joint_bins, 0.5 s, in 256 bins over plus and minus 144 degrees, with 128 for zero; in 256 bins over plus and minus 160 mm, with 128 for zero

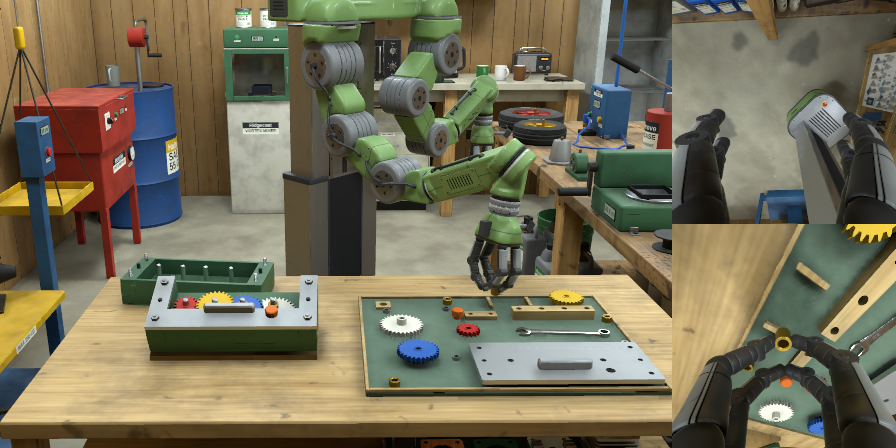R joints 1 21 28 65 106 153 123, 577 -244 921, -3 -16 -99, 98 -21 0, 13, tips 19 -15 146, 18 14 146, -18 6 143, -18 -5 143. L joints 92 -53 82 87 68 -157 106, 71 468 943, 0 0 -100, 66 -76 0, 126, tips 18 74 147, 18 -74 147, -18 -74 147, -18 74 147. Torso joints 738. Base. Camera 1322 -1444 1498, -67 68 -31, 71 70 0

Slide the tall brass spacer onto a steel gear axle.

138 117 143 129 126 131 99 0 128 128 128 128 128 128 128 128 128 128 128 128 128 128 128 128 128 128 128 255 128 128 128 128 128 128 128 128 128 128 128 128 128 128 128 128
